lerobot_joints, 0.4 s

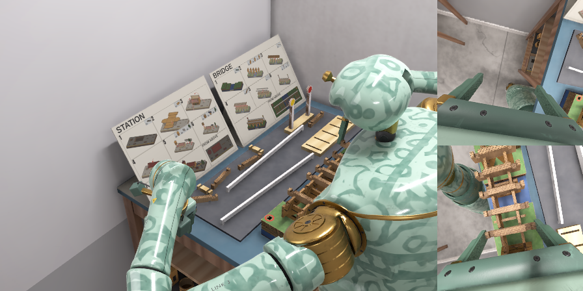R joints 130 105 -120 137 130 -99 -24, 302 -345 150, 1 34 -94, 100 -4 0, 98. L joints 73 67 -50 130 125 -126 101, 426 300 204, 20 0 -98, -1 -100 0, 110. Torso joints 271. Base. Camera -203 788 1037, 55 -59 -59, -75 -66 -5
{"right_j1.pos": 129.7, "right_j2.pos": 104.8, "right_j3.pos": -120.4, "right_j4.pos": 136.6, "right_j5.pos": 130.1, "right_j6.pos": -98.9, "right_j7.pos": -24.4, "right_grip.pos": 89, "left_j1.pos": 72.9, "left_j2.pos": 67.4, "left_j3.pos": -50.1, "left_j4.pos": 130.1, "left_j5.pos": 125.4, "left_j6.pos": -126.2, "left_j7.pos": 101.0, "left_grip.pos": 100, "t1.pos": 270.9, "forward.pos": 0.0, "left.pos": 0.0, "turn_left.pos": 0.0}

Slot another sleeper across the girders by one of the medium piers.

{"right_j1.pos": 128.9, "right_j2.pos": 105.0, "right_j3.pos": -122.3, "right_j4.pos": 136.7, "right_j5.pos": 127.3, "right_j6.pos": -96.5, "right_j7.pos": -26.0, "right_grip.pos": 85, "left_j1.pos": 72.9, "left_j2.pos": 67.4, "left_j3.pos": -50.1, "left_j4.pos": 130.1, "left_j5.pos": 125.4, "left_j6.pos": -126.2, "left_j7.pos": 100.9, "left_grip.pos": 100, "t1.pos": 270.9, "forward.pos": 0.1, "left.pos": -0.1, "turn_left.pos": 0.0}
